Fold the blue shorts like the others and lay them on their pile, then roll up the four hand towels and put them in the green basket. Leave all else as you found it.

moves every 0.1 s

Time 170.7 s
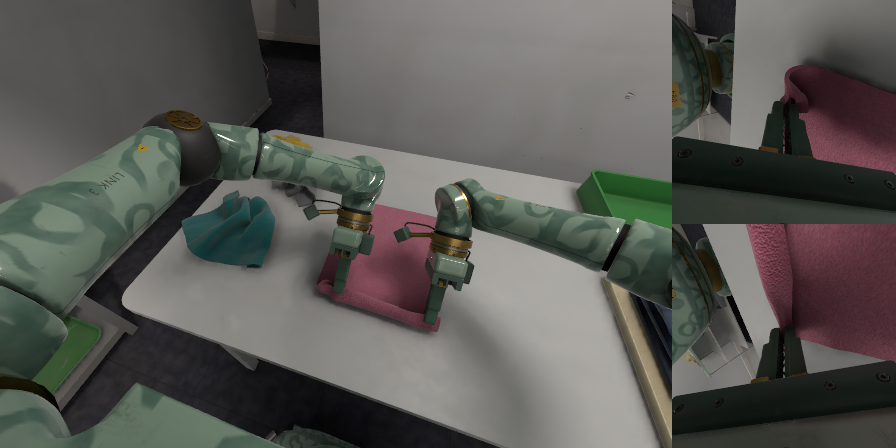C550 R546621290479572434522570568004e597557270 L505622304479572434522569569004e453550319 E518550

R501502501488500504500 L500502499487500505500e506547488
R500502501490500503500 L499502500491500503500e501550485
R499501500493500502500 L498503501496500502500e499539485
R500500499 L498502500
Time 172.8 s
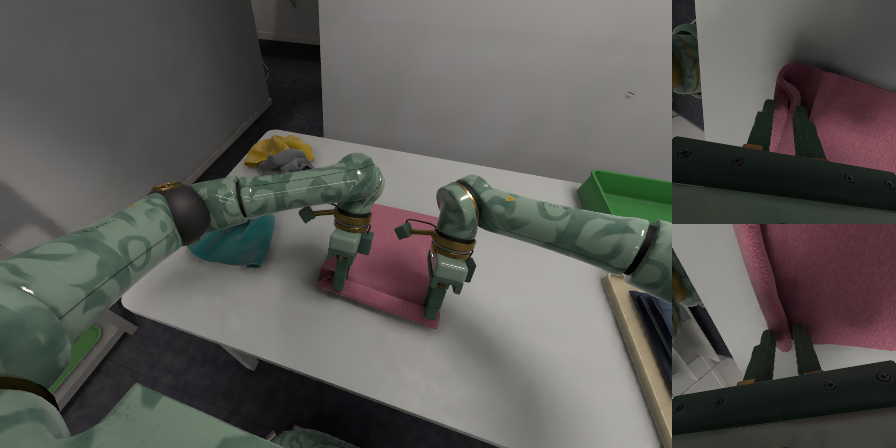C550 R547623295486589456527546584028e601555268 L506623309487590458528545585029e444573312 E518550

R500500503515500496500 L501499504514500496500
R501500504515500496506 L501500504514500495506
R502499504514500495500 L501500504515500495500
R502499504514500495506 L501499504515500495506
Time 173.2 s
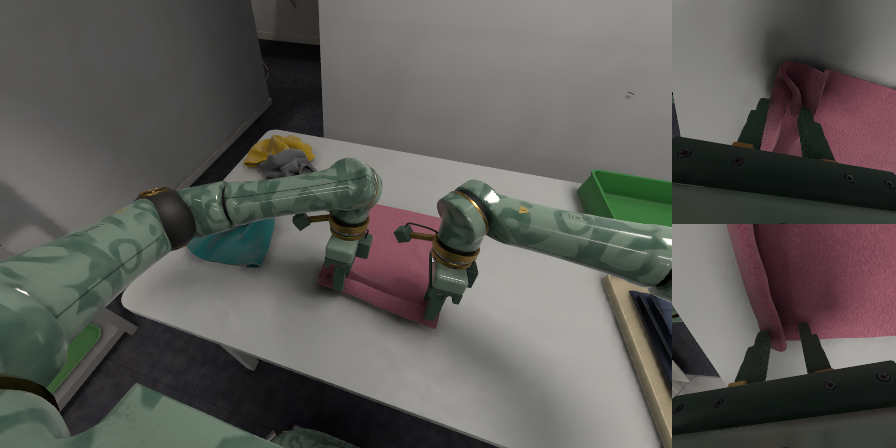C550 R548622297493597476530525592040e606554266 L506623311493597478530523593041e439575311 E518550

R502500505515500495500 L501499505514500495500
R502500506515500496506 L502500506514500496506
R501501507513500496500 L502502506513500496500
R502502506510500497500 L502503506511500497500
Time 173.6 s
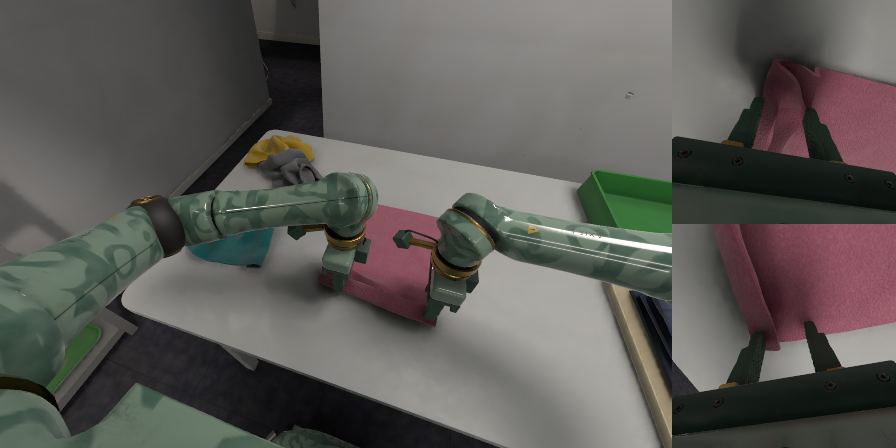C550 R549623300499600496531504595046e608553264 L507624313500600497531503595047e435577310 E518550

R501501504506500498500 L501500504507500498500
R501497501502500499503 L500497500502500499503
R499493498 L500493498
R499490497 L499490498
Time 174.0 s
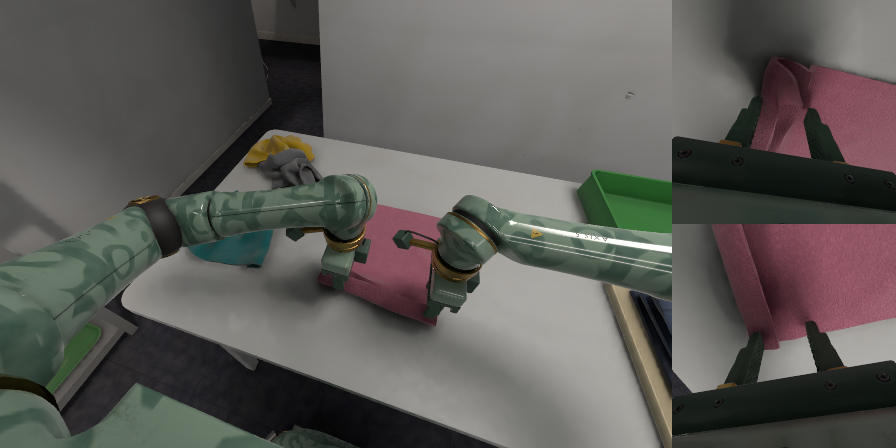C550 R549621300500600499531501595049e609552263 L507622313501600501531499595050e435577309 E518550

R499490497 L499490498
R499491498 L499491498
hold
L500498499
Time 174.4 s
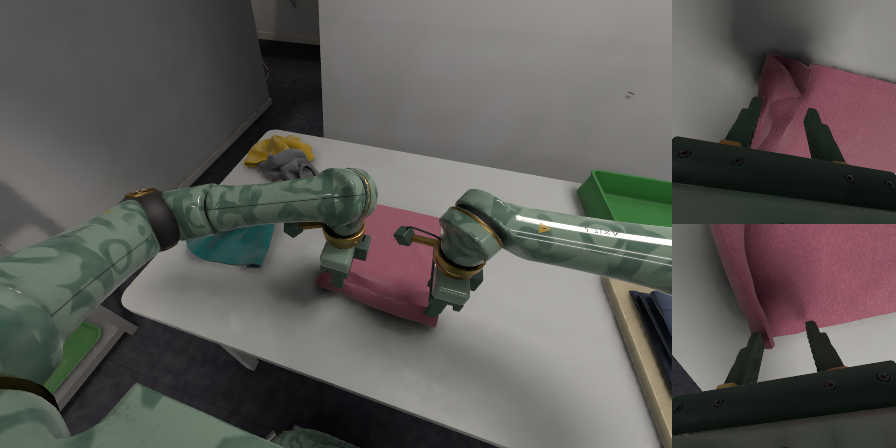C550 R549619300500600499531501595049e609550264 L507619313501600501531499595050e434575311 E518550

hold
hold
R497497495500501500500 L496497498500501500500
R494494491 L492495495500502501500
R492492486501502500500 L489494491500502501500e492498499
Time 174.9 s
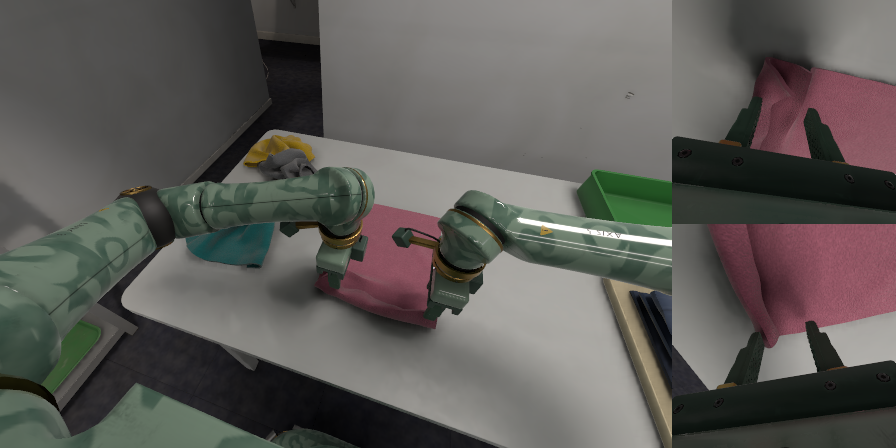C550 R547617297500600499532500595049e609550264 L505618312500600501532499595050e433574311 E518550

R490493481501502500500 L488494486499502501500
R489496478500502500500 L487496482499502501500
R490499476500501500500 L489499479
R491501475 L491501476
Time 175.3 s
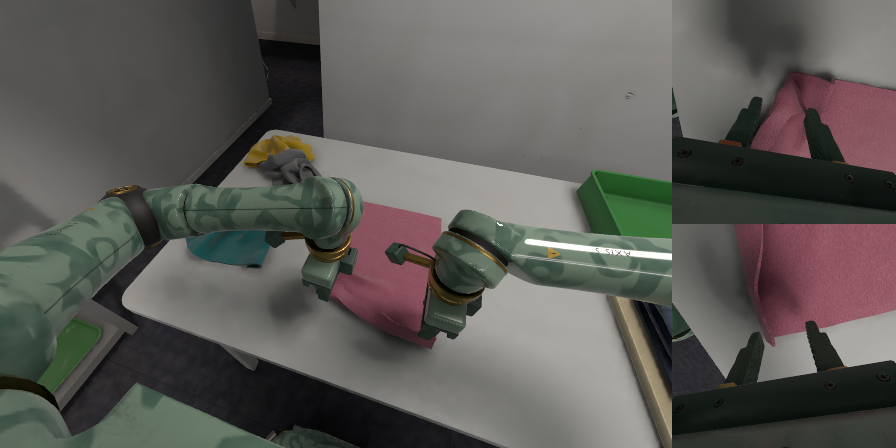C550 R543616288500600500534500594049e610551263 L500617304500600501534500594050e429573310 E518550

R493502476 L493502475
R494506480 L495507480
R496511486 L496511486
R497513492 L498513492
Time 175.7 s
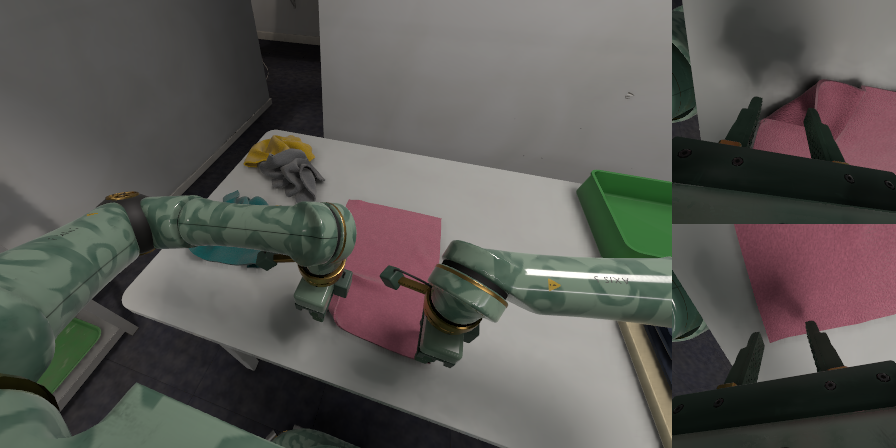C550 R541620281500600500534500594049e609553263 L498621296499600500534500594050e427575309 E518550

R498512496 L499512495e497513492
R499507498 L499507497
L499502499
hold
L500500500
hold
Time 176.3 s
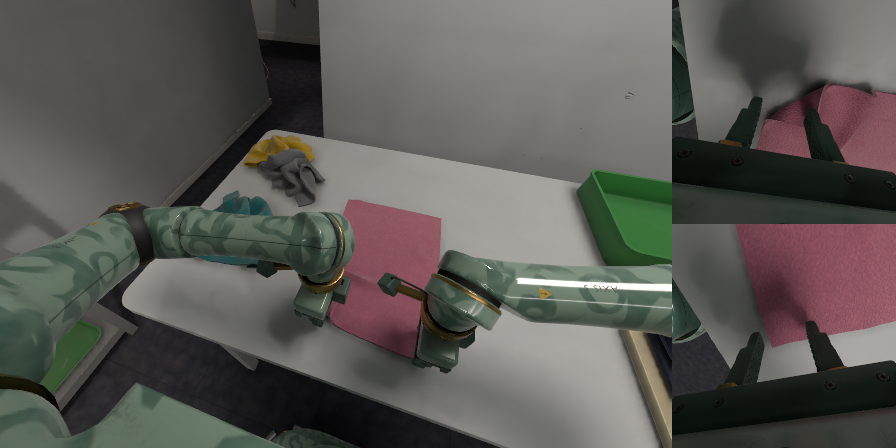C550 R540622280500600500534500594049e609555262 L497624296499600500534500594050e427578307 E518550

R501500501 L501500502
R502500504 L502499504
R502500507 L502499507
R503500509 L503499508
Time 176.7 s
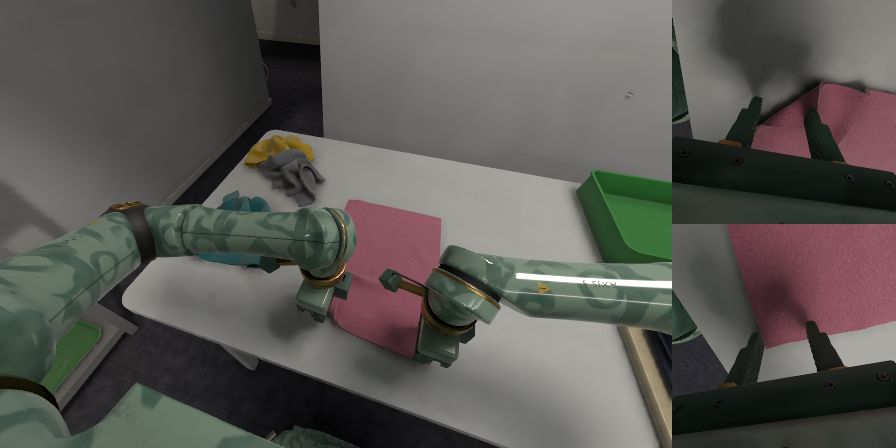C550 R541623282500600500534500594049e609555262 L498624298499600500534500594050e427578307 E518550

R503500509 L503500509500500499500
R503499509 L503500510
R503499510 L503500510
R503500510 L503499510
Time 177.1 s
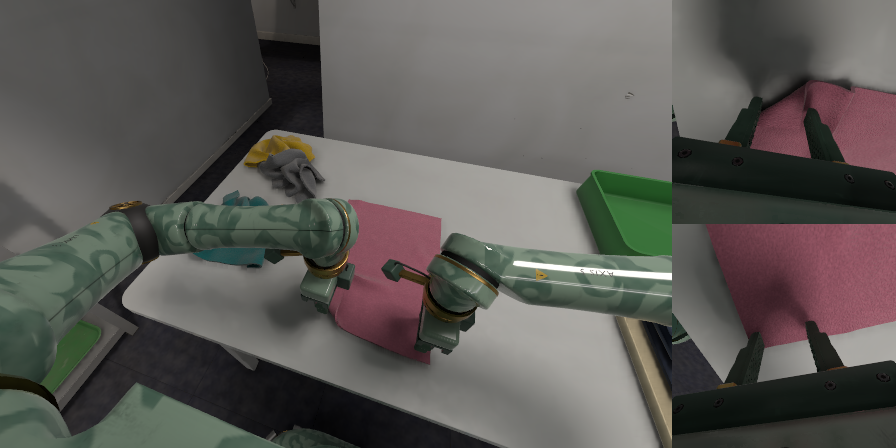C550 R543623287500600500534500594049e609554263 L500624302500600500534500594050e428578307 E518550

R503500510 L503499509
R503500509 L503499509
R502500507 L503499507
R501499504 L502500505
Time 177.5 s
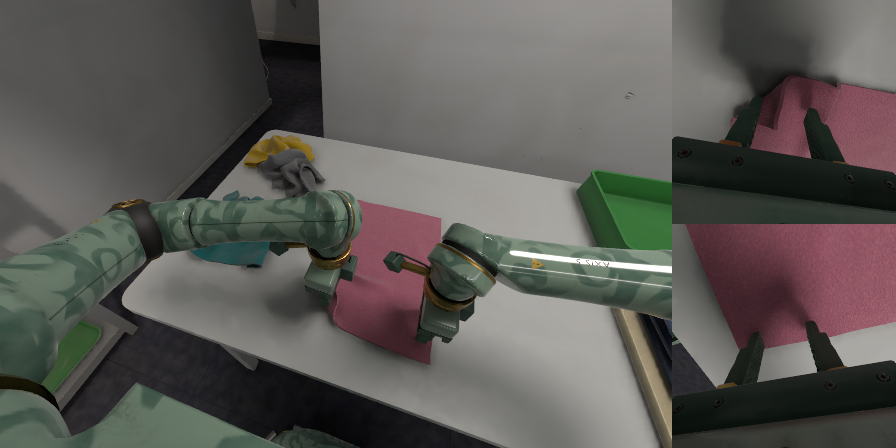C550 R544623290500600500534500594049e609554263 L501624306500600500534500594050e429578308 E518550

R501499502
hold
hold
hold
R500500502 L500499502
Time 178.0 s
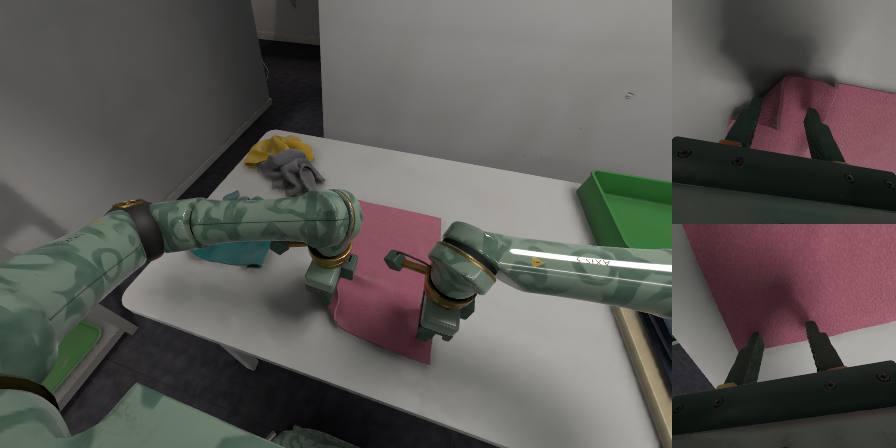C550 R544623290500600500534500594049e609554263 L501624306500600500534500594050e429578308 E518550

R501500504 L501499504
R502499507 L502499507
R503499509 L503500509
R503500510 L503500510
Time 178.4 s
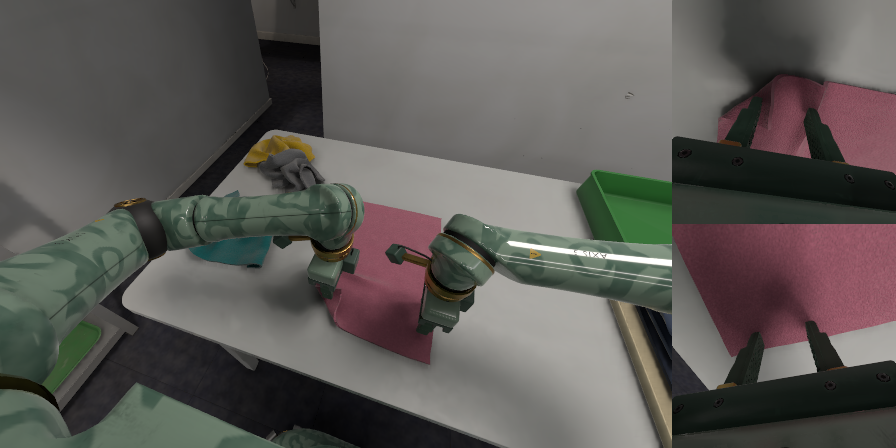C550 R545623294500600500534500594049e609554263 L502624310500600500534500594050e430577308 E518550

R503500509500500501500 L503499509
R503499510 L503499509
R503499510 L503499509
R503499510 L503499510e504503500
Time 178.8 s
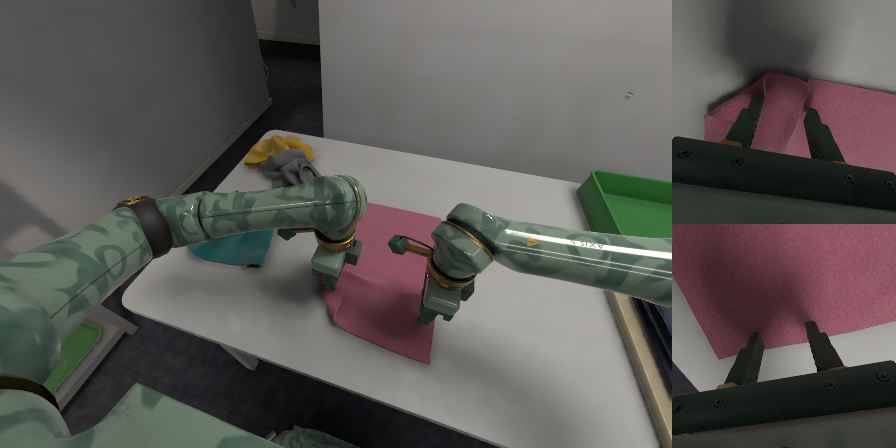C550 R546623298499600500534500594049e608553264 L503623314500600500534500594050e431577309 E518550

R503500509 L502499509500500500500
R502500507 L502500507
R501499505 L501499505
L501500502
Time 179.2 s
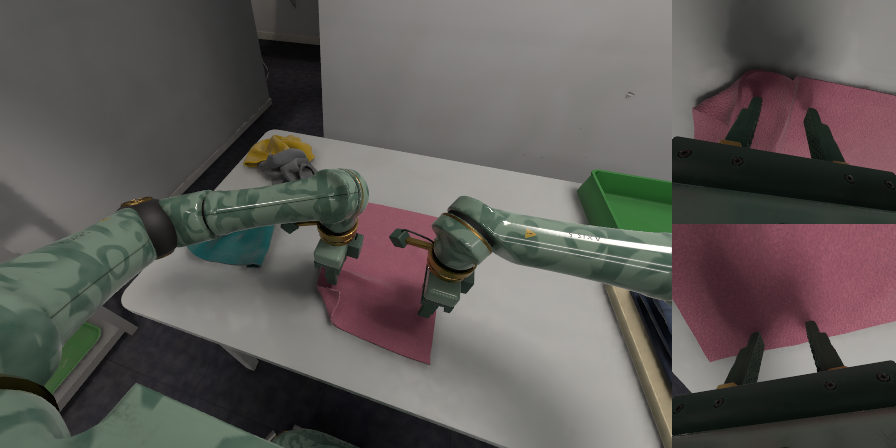C550 R547622301499600500534500594049e608553264 L504623317500600500534500594050e432577309 E518550

hold
hold
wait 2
R500490500 L499489500
R500479500500500500495 L499478500500500500495
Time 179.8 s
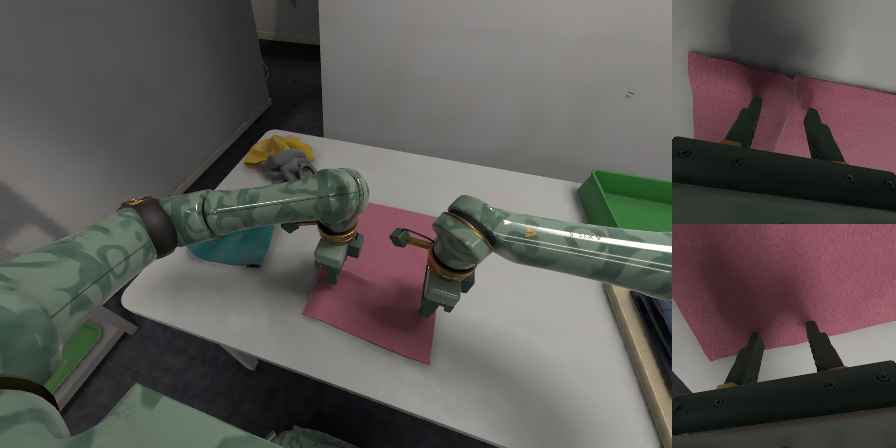C550 R547621301499600500534500594049e608552264 L504622317500600500534500594050e432576309 E518550

R500470500 L500470499
R501469500 L500469499499498500500
R501476499 L500475499497493499500
R501484499 L499484498495487498500
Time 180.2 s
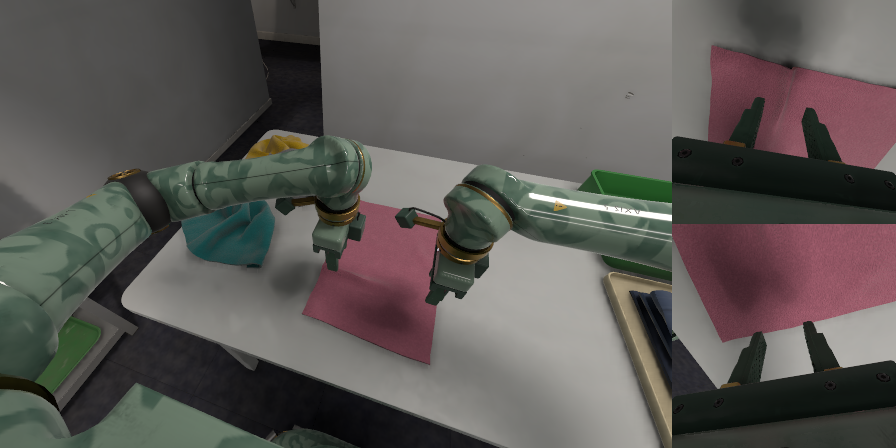C550 R547609301499600500534500594044e609545265 L504610317501600498530501595045e432567314 E518550

R501489499 L498489497494484497500
R502490499 L497490497494483497500
R504491498500499499500 L496490497495484497500e491497499
R505492498 L496491495495484497500
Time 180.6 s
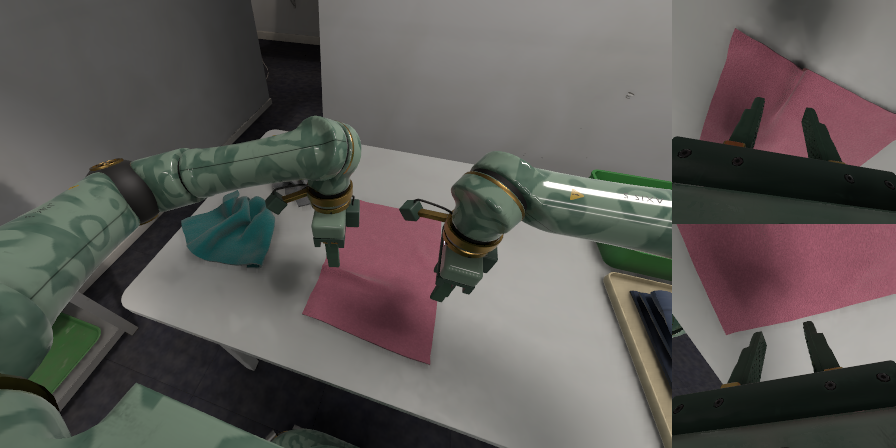C550 R548605301500600500534500594044e610542264 L503605315506599491507509599045e428564314 E518550

R505493498 L495492495494484497500
R506493498 L494491495494484497500
R507493497 L493492495495484498500
R507494497500499500500 L493493495495484498500
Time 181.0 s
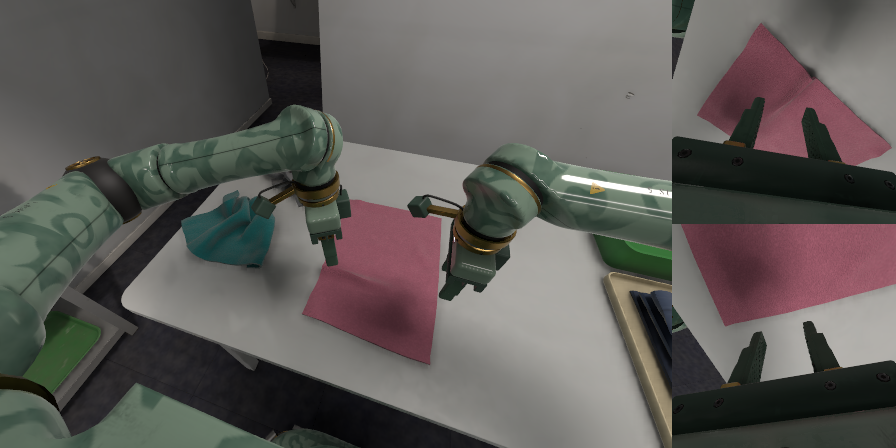C550 R551602300500600500533500594044e612540262 L501602314513598486483517597045e423563313 E518550

R507494497 L492493495494484497500
R507494497 L492494495494484497500
R507495497 L492494494494484497500
R508496496 L492494494494484497500
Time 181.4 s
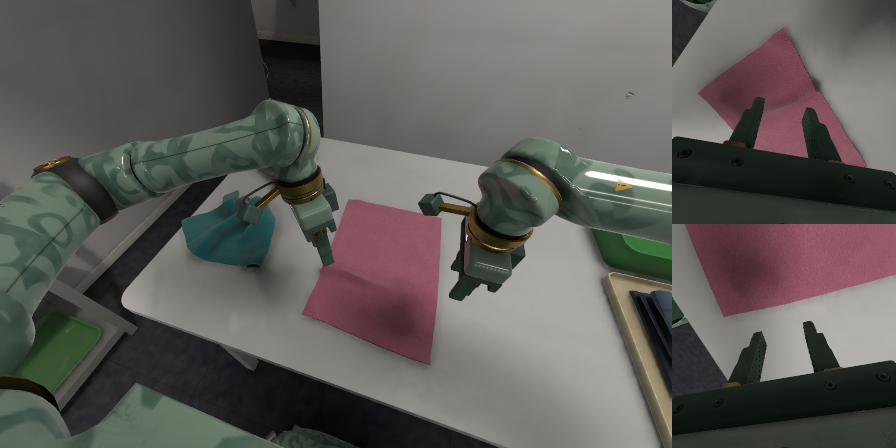C550 R554600299500600500533500595044e615538260 L497600311521596481461526588045e415561311 E518550

R508496496 L492495495495484497500
R508496496 L492495495495484498500
R509496497500499500500 L492496495494484498500e483500491
R508497497 L492496495494484497500e483502489
